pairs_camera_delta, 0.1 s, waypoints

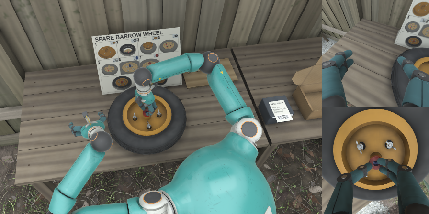R -66 12 1335, 2 55 83, 82 47 -33, 13, tips 0 -16 146, 12 12 147, -12 16 147. L -303 56 1208, -43 -27 86, 85 -42 30, 105, tips 0 62 145, 12 -60 147, -12 -60 147. Base. Camera 1246, 1 -55 -84

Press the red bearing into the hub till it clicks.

R: grip=-5 thumb thumb_x=+0 thumb_y=+3 thumb_z=+0 index index_x=+0 index_y=-4 index_z=+0 middle middle_x=+0 middle_y=-3 middle_z=+0 | L: position x=+1 y=+0 z=+0 rotation rx=-0.2 ry=+0.3 rz=+0.1 grip=+1 thumb thumb_x=+0 thumb_y=+0 thumb_z=+0 index index_x=+0 index_y=-1 index_z=+0 middle middle_x=+0 middle_y=+0 middle_z=+0 | base forward=+0 left=+0 turn_left=+0.0
